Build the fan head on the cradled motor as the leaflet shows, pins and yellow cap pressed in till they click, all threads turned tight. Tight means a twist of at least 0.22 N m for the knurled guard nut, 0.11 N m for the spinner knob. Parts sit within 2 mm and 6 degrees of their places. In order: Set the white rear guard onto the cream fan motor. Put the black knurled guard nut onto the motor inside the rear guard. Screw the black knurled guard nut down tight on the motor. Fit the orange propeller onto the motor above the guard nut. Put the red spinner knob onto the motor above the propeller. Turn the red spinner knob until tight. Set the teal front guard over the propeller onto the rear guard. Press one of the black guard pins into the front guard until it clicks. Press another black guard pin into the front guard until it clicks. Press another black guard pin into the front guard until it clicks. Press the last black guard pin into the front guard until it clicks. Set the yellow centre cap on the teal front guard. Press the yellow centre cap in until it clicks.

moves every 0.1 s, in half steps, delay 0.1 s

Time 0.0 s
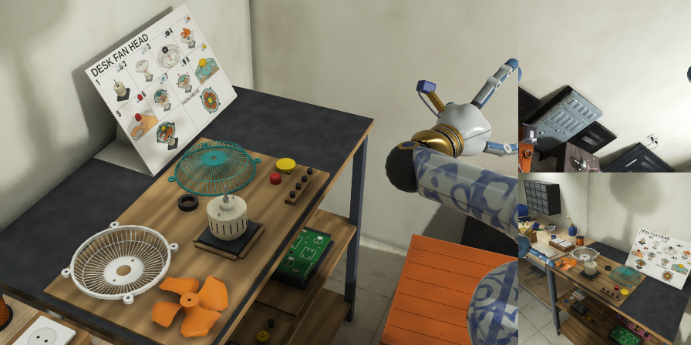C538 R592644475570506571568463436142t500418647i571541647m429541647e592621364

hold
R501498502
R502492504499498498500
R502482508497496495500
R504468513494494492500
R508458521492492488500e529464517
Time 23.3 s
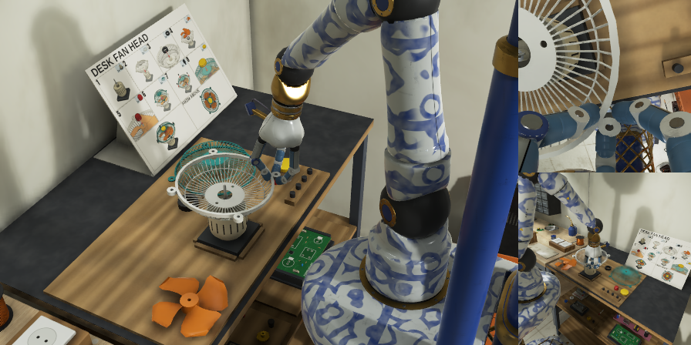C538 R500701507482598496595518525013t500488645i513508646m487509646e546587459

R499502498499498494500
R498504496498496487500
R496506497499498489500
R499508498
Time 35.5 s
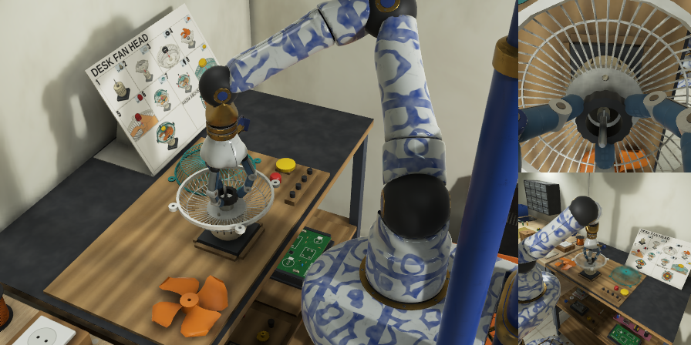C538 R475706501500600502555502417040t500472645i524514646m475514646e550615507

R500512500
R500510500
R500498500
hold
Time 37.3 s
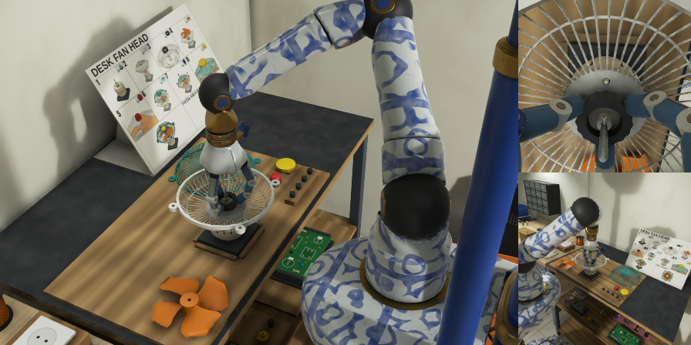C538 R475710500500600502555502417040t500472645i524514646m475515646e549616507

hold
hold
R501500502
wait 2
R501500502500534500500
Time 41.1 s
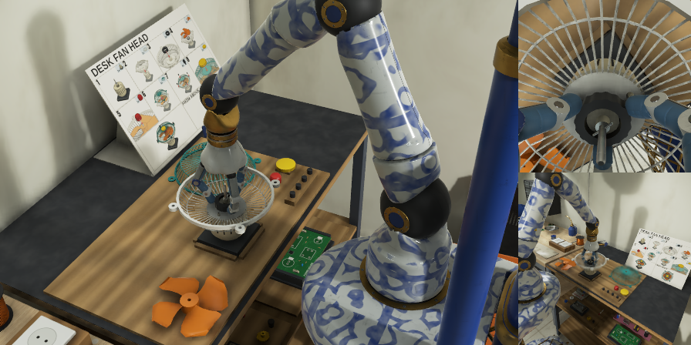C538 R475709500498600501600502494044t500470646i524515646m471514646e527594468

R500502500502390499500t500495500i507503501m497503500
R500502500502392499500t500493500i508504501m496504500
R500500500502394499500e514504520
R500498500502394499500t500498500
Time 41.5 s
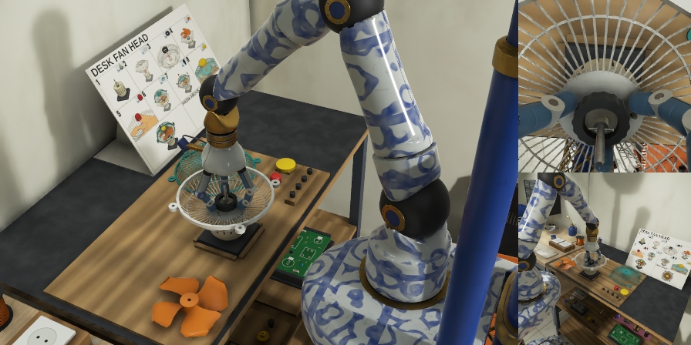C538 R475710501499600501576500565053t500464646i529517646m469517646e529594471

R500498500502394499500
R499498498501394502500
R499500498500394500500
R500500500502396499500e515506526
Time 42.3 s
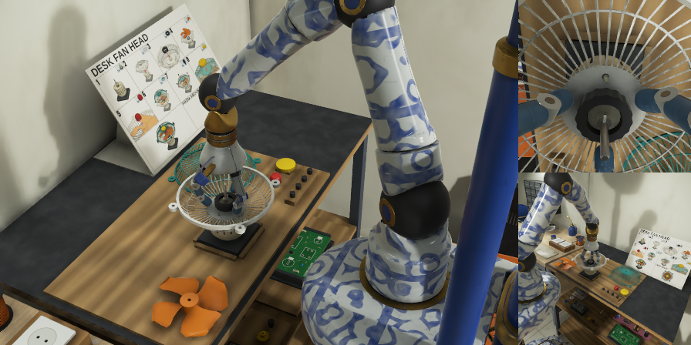C538 R475709500499600501435499576059t500462647i532519646m467518646e535596480

R500498500502394499500e516514532
R500498500500394500500
R500498500501394502500
R500500500503394501500
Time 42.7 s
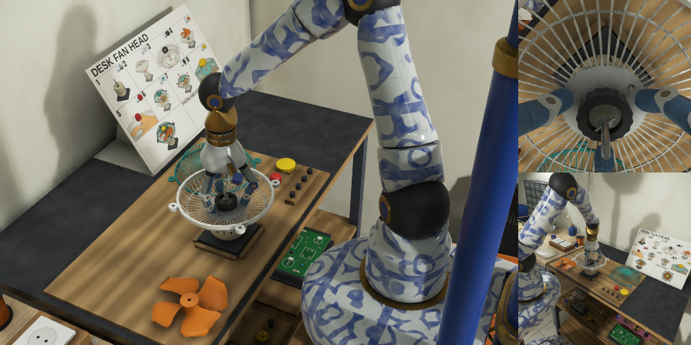C538 R475709500499600500400499509059t500462647i532519646m467518646e539599486

R500500500502394499500
R500498500502396499500e520524539
R499498498501394502500
R500498500501394502500
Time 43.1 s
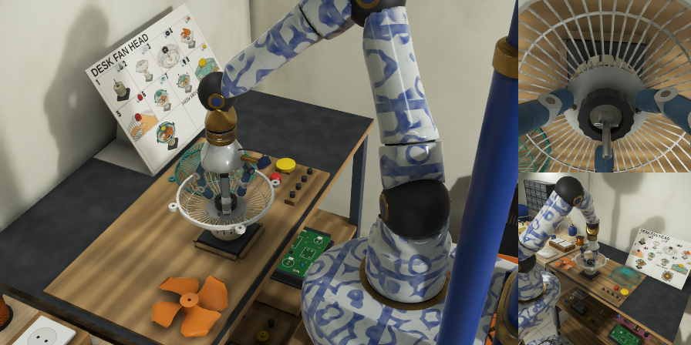C538 R475709500500600500423500436059t500462647i532519646m467518646e542603493

R500500500503396501500
R500500500503394501500
R500498500500394500500t500503500i498499500m502499501e516536541
R500498500500396500500t500505500i496498500m507497501
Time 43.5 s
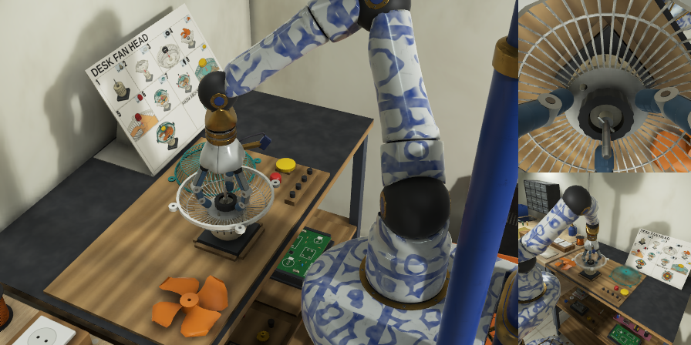C538 R475709500500600500491500400059t500462647i532519646m467518646e546608500

R500500500501402502500t500505500m504498500
R501500497501438502500t500505500i496498500m505497500
Rt500505500i496497500m504498500
R500500500
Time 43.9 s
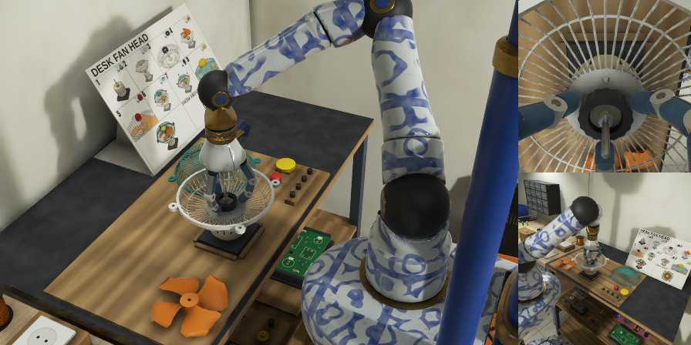C538 R475709500500600500553500416049t500468647i528517646m472516647e549615507

Rt500508497i491495497m510494496
R500500500500506500500t500514494i483490492m518489491
R500500500500534500500t500515494i481489491m520488490e496492493
R500500500499566498500i483490493m518489492
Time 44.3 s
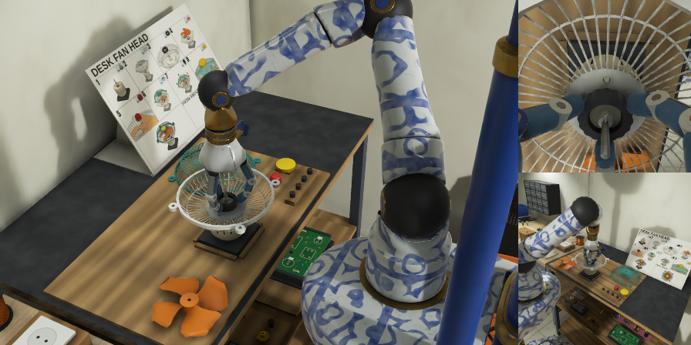C538 R474709500500600500553500415042t500472646i525515646m475515646e549615507

R500500500499590498500t500515494i481490491m519488491
R502500499499604498500i480490491
R502500499499610498500e484468463
R502500499499612498500
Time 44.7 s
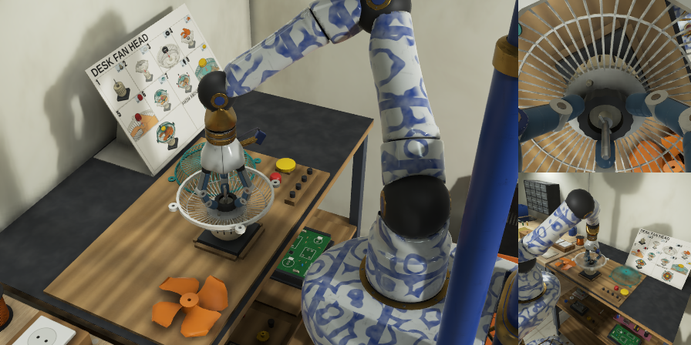C538 R475709500500600500496500400041t500472646i525514646m476515646e546609501

R500502500497610499500
R499502498497612499500
R499502498499610498500
R499502498499610498500e480482468
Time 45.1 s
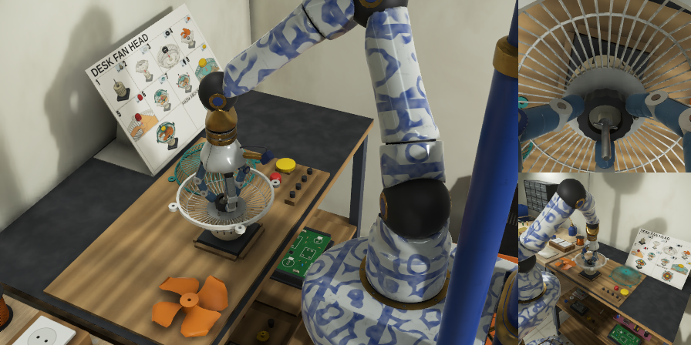C538 R475709500499600500424500435041t500472646i525514646m476514646e542602493

R499502498497610499500
R500502500497612499500
R500502500499612498500
R498502501499612498500
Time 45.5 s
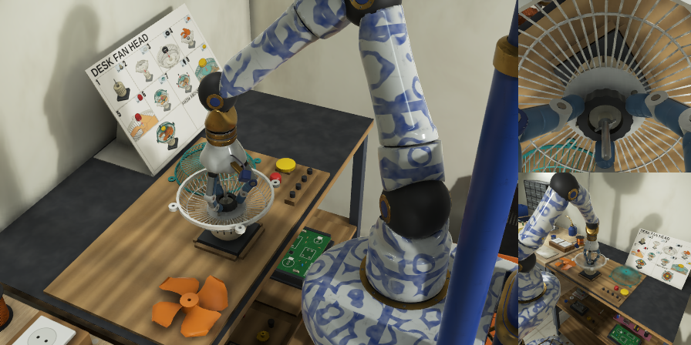C538 R475709500500600500401500511041t500472646i525514646m476514646e538598485

R498502501497610499500e485494478
R498504501497610499500
R498504501499612498500
R498504501500612500500t500516494i479490491m520488491
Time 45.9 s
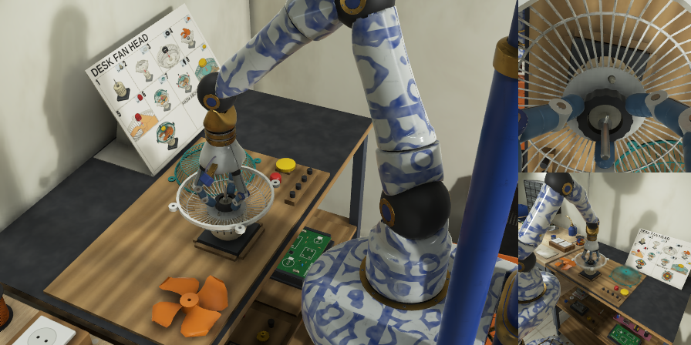C538 R475709500500600500440500580041t500472646i525514645m476514645e534596479

R498504501500610500500e488496484
R500504500499610498500
R499504503499610498500
R499504503500612500500
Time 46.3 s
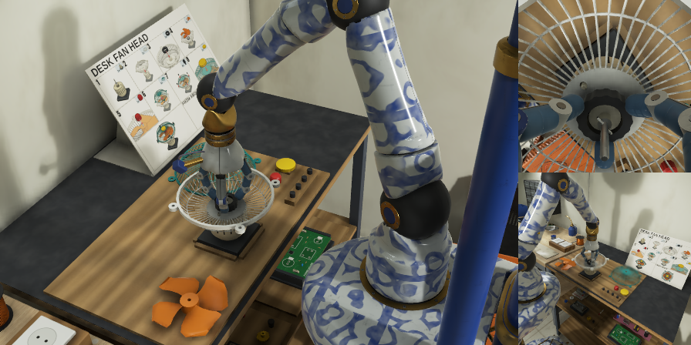C538 R474709500500600500518500598040t500472646i525514645m476514645e531595475

R501504502500612500500
R501504502500612500500e489498487
R501504502499610498500
R501504502499608498500
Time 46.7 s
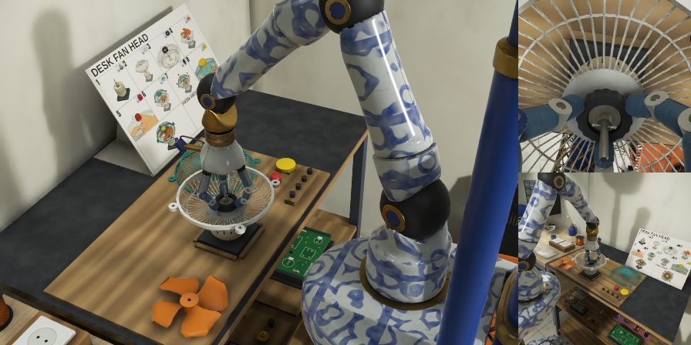C538 R474709500500600500584500554040t500472646i524514645m475514646e529594471

R501506502501594497500
R501506502501574497500t500512496i485492494m515491494
R501504502500540500500t500504499i495497499m505497499
R502504504500504500500t500499500i501500500m499500500
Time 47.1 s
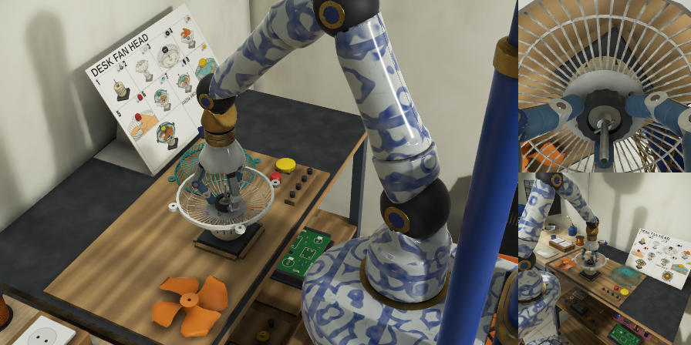C538 R474709500500600500599500488041t500472646i524514645m475514646e526594468

R501504502500456500500t500498500i501500500
R501504502500416500500t500498500i502501500m500501500
R503504501500396500500t500498500i502501500m500501500e512504521
R502502499500394500500t500494500i505502500m497504500
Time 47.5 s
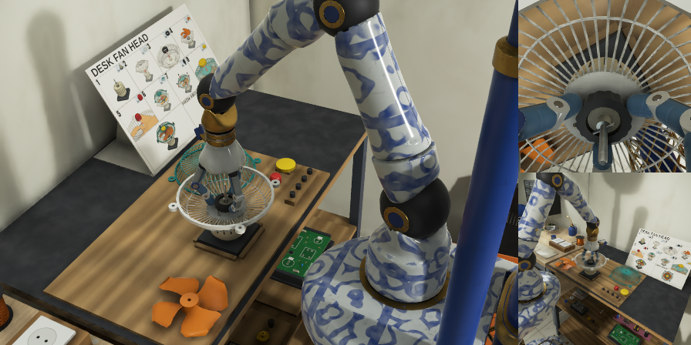C538 R474709500500600500599500513045t500469646i526515646m472514646e527594469

R500500500501392502500t500493500i506503500m496505500
R499498498501394502500t500495500
R500498500501396502500m498502500
R500500500500396500500i501501501m499500500e513504522
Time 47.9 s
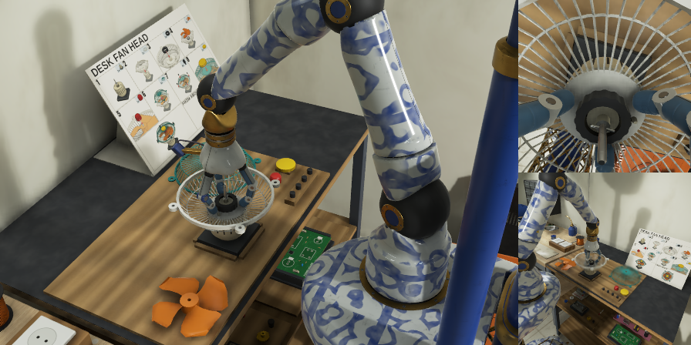C538 R474709500500600500561500579057t500462646i531518646m469518646e529595472

R500500500500394500500
R500500500501394502500
R499500498501396502500
R500500500500394500500
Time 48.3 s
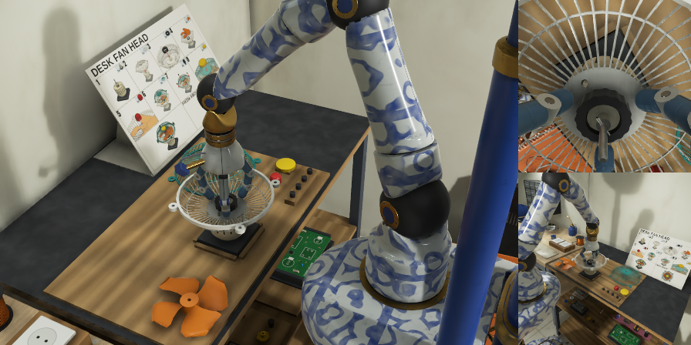C538 R475710500500600500488500599059t500462646i532519647m468518646e532595476

R500500500500394500500e517510530
R500500500498396501500
R500498500501394502500
R500500500501394502500
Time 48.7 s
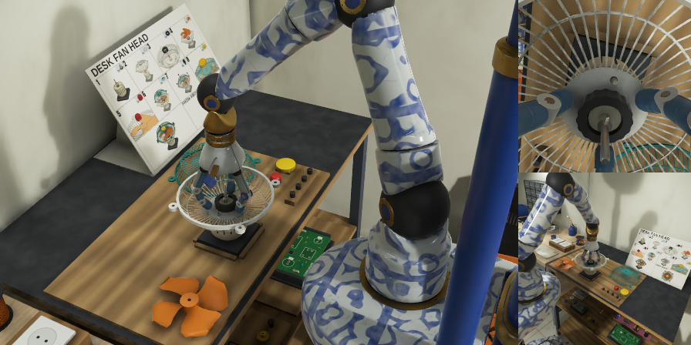C538 R475710500500600500421500562059t500462646i532519647m468518646e535597482

R500500500501394502500
R500500500500396500500e518516536
R500498500501396502500
R500500500501396502500
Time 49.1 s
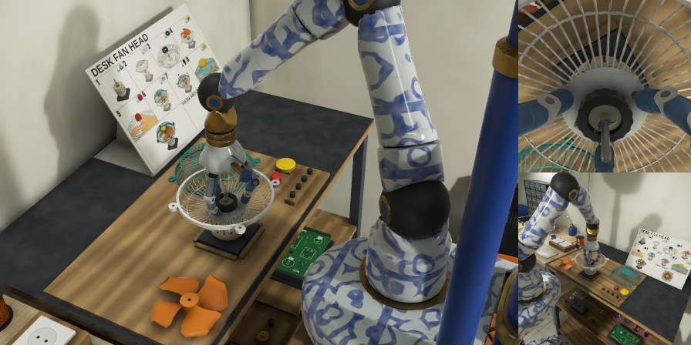C538 R475710500500600500401500488059t500462646i532519647m468518646e539600488

R499500498501394502500
R500500500501394502500e520528539
R500500500501394502500
R500500500503394501500
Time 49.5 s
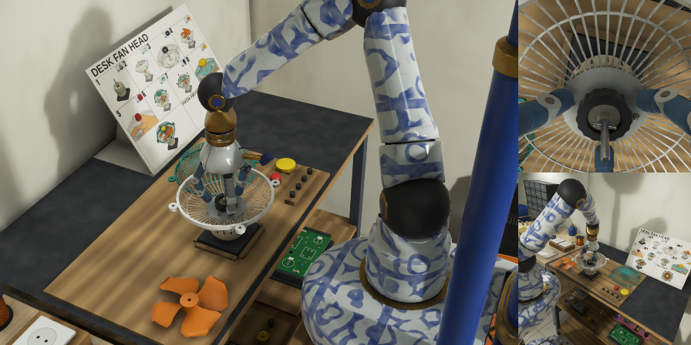C538 R474710500500600500437500422059t500462646i532519647m468518646e543604495

R500498500503396501500
R500498500501396502500t500502500i498498500m502499500e517536539
R500500500501394502500t500508500i496497500m504498500
R500500500501400502500t500504500i496497500
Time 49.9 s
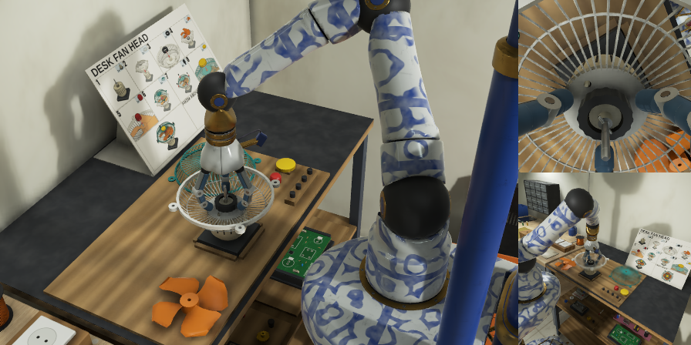C538 R475710500500600500510500400058t500462646i532519647m468518646e547611503

R500500500503438501500t500504500i495497500m504498500
Rt500504500i496498500m504498500
R502500499500498500500m504498500
Rt500506498i491495496m508495497
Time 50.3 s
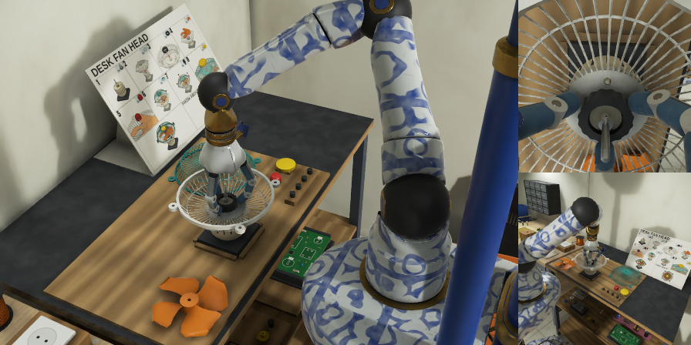C538 R474710500500600500555500416047t500469646i527515647m473516646e549615507

R500500500500506500500t500514494i479488490m520489491
R500500500499534498500t500520491i472484485m527485486
R499500498499566498500i474485486m525485487e491482482
R500500500499590498500t500519492i473486486
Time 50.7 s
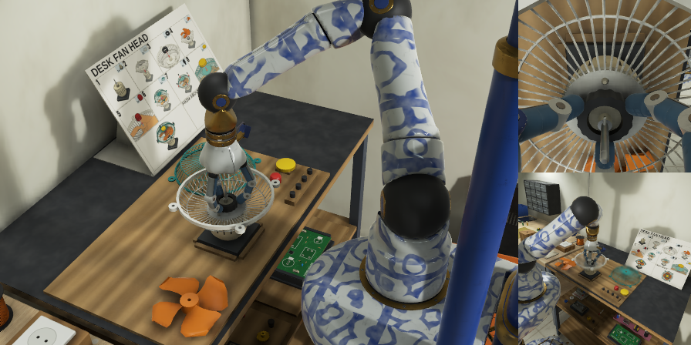C538 R475710500500600500546500411041t500472645i525514646m475515646e548614506

R500500500497604499500i473486486
R500500500499612498500
R500500500499612498500t500518492i474486486e481466462
R500500500499610498500
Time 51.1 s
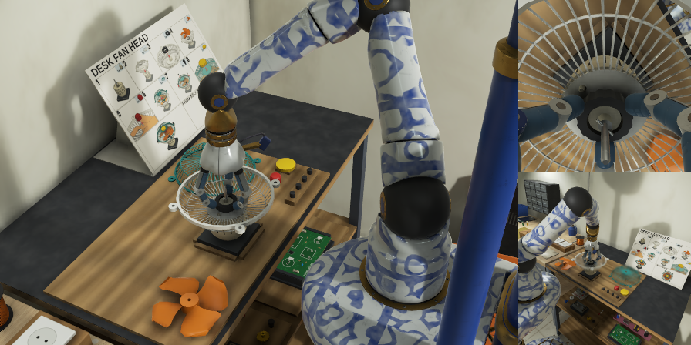C538 R475710500500600500475500403040t500472645i525513646m476514645e545608499

R500500500497612499500i474487487m523486488
R499500498499612498500e482478464
R500502500499610498500t500519492i473486486m524485487
R500502500499610498500
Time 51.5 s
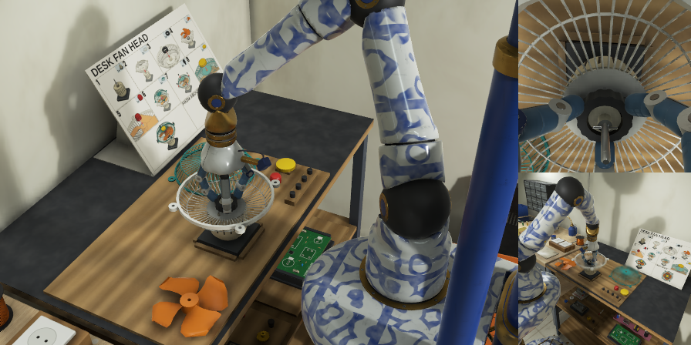C538 R475710500500600500412500452040t500472645i525513646m476514645e541602491

R500502500497610499500
R500502500497610499500
R500502500499612498500e483488475
R500502500499612498500
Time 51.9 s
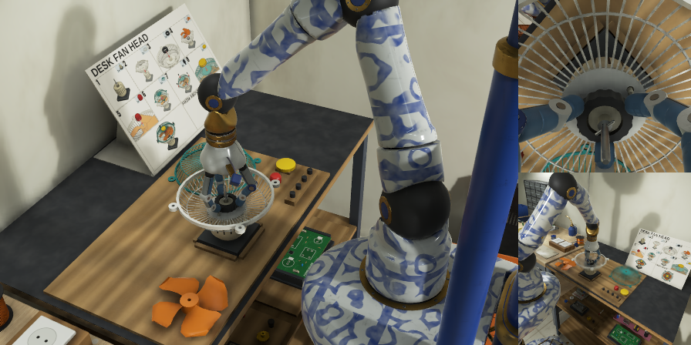C538 R475710500500600500405500531040t500472645i525513646m476514645e537598483

R500502500499610498500
R500502500499610498500
R500502500500610500500
R500504500500612500500e489496483
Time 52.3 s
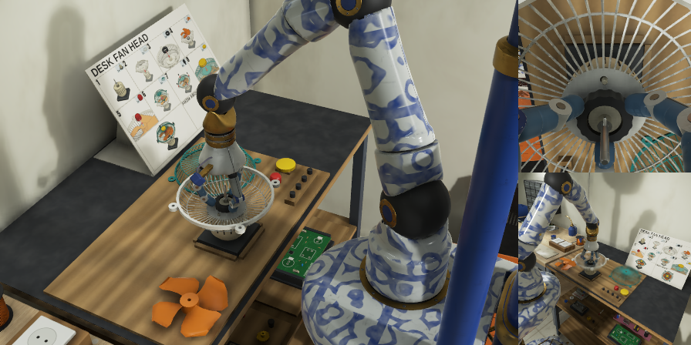C538 R474710500500600500458500591040t500472645i525513646m476514645e533596478

R500504500497612499500
R501504502497610499500
R500504500500610500500
R500504500502610499500
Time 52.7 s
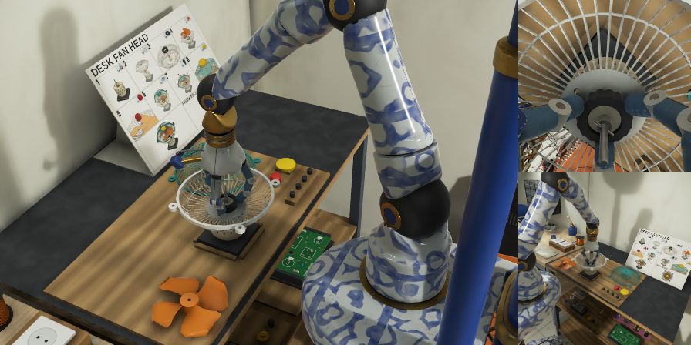C538 R474710500500600500538500592040t500472645i525513646m476514645e530595474

R501504502499612498500
R501504502499610498500e490500489
R501504502499606498500
R501504502500592500500
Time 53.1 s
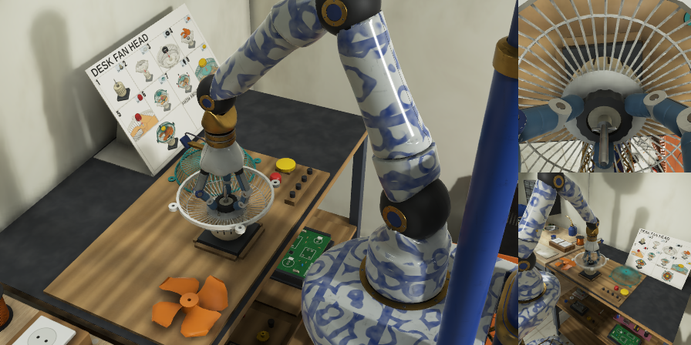C538 R474710500500600500594500535040t500472645i524513646m475514645e527594470

R501504502500572500500t500515494i480490490m519489491
R501504502500540500500t500505499i493496498m507496498
R501504502499506498500t500499500i501500500m500500501
R500504500500458500500t500499500m500501500
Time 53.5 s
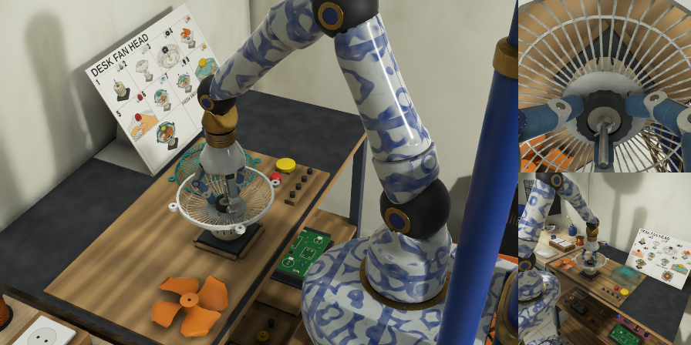C538 R474710500500600500599500483041t500472645i524514646m474514645e526594467

R500504500500418500500t500498500i502500500m500501500
R500504500500398500500i503500500m499501499
R500504500500394500500t500495500i508503501m496503500e513502522
R500502500501392502500t500493500i510503501m495504500
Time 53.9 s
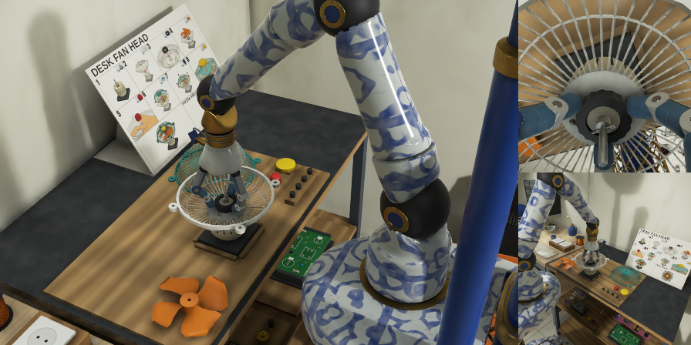C538 R474710500500600500596500529045t500469646i525516645m472515646e527594469

R502500499501394502500t500494501
R501500497501394502500t500498501i502502501m498502501
R500500500500398500500
R500498500500398500500i499500500
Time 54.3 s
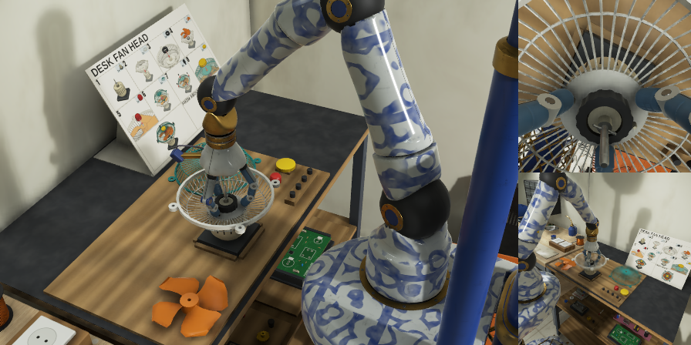C538 R475710500500600501547500588059t500462646i534518646m468518646e530595473

R500500500500398500500e515506526
R500500500500398500500
R499500503499398503500
R500500500499398503500
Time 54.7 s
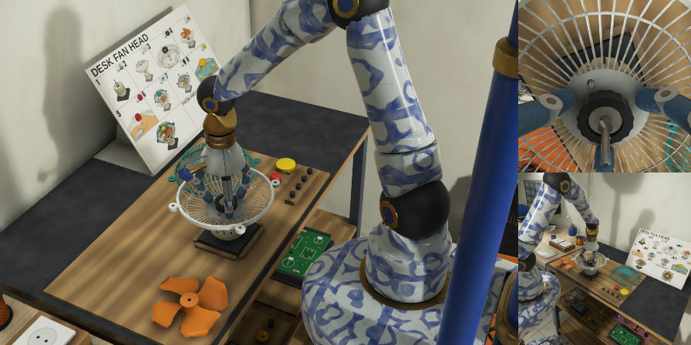C538 R475710500500600501474500596059t500463647i532518646m468519647e532596478

R500498500501396502500
R500498500501396502500
R499500498500398500500e517512530
R500500500500398500500
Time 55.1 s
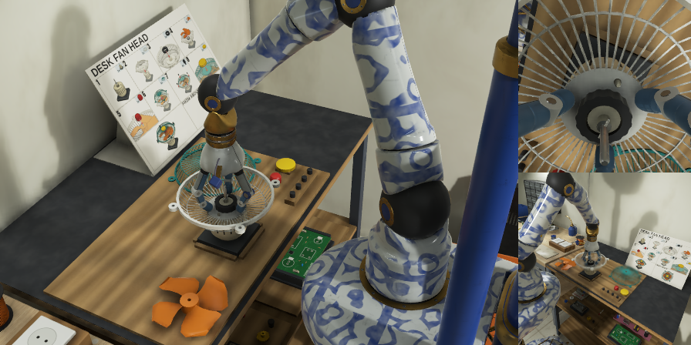C538 R474710500499600500414499552059t500463647i532518646m468519647e536597482

R500500500501398502500
R500500500501398502500
R499500498501396502500e518520536
R500498500501396502500
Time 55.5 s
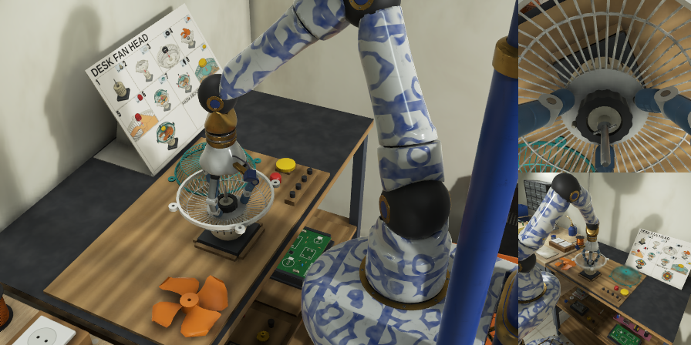C538 R475710500500600500402500479059t500463647i532518646m468519647e539600488

R500498500501398502500t500503500i498499500m503498500
R500500500503398501500t500509500i493496500m507496500
R500500500503404501500t500512500i490494500m511494500e516528537
R500500500500440500500t500502500i496498500m504498500
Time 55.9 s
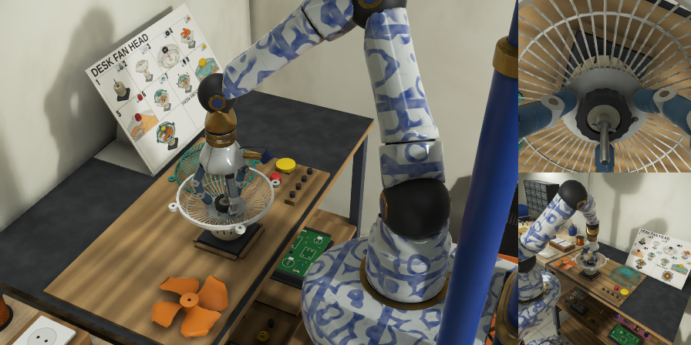C538 R474710500500600500444500417053t500466647i530517646m470517647e543605496

R500502500500478500500t500505498i494497498m507496497
R499502498t500505497i494496497m507496496
Rt500510497i490493496m510495496
R500500500498506501500i490493497m511495497
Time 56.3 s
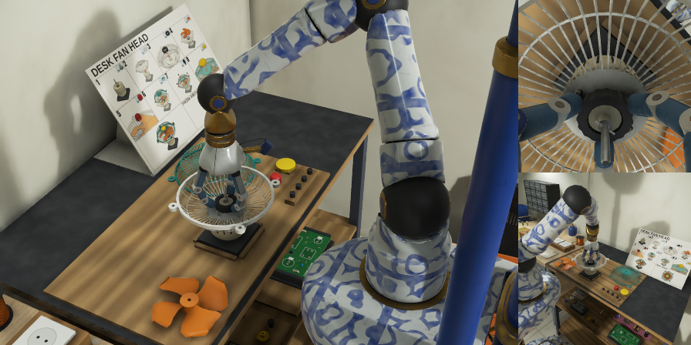C538 R474710500500600500469500405043t500470646i526515646m475514646e545607499

R502500499498534501500t500511497i488492496m512494496
R502500499499566498500t500511497i487492495m512493496
R503502496499592498500t500512496i482492493
R502500499501484502500t500513496i477492492
